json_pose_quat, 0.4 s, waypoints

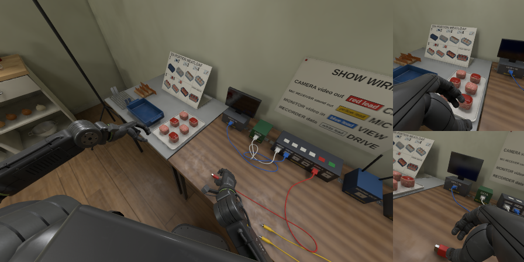R 369 -17 65, 32 35 -88, 90 -39 17, 20, tips 12 23 104, 20 56 105, 5 56 105, -8 34 55, -18 33 50. L 409 311 205, 14 -64 -75, -97 -25 4, 27, tips 12 -19 105, 20 -59 105, 5 -59 105, -8 -34 55, -18 -33 50. Base. Camera 126 21 638, 63 16 -76, 25 -97 0
{"right": {"position": [0.369, -0.017, 0.065], "rotation": [0.057, -0.799, -0.548, -0.241], "gripper": 0.020, "thumb": [0.012, 0.023, 0.104], "index": [0.020, 0.056, 0.105], "middle": [0.005, 0.056, 0.105], "ring": [-0.008, 0.034, 0.055], "little": [-0.018, 0.033, 0.050]}, "left": {"position": [0.409, 0.311, 0.205], "rotation": [0.228, 0.745, -0.567, 0.266], "gripper": 0.027, "thumb": [0.012, -0.019, 0.105], "index": [0.020, -0.059, 0.105], "middle": [0.005, -0.059, 0.105], "ring": [-0.008, -0.034, 0.055], "little": [-0.018, -0.033, 0.050]}, "base": [0.000, 0.000, 0.000]}

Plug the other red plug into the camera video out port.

{"right": {"position": [0.385, -0.016, 0.019], "rotation": [0.066, -0.776, -0.581, -0.237], "gripper": 0.027, "thumb": [0.012, 0.019, 0.104], "index": [0.020, 0.059, 0.105], "middle": [0.005, 0.059, 0.105]}, "left": {"thumb": [0.012, -0.019, 0.104], "middle": [0.005, -0.060, 0.105], "ring": [-0.008, -0.034, 0.054]}}
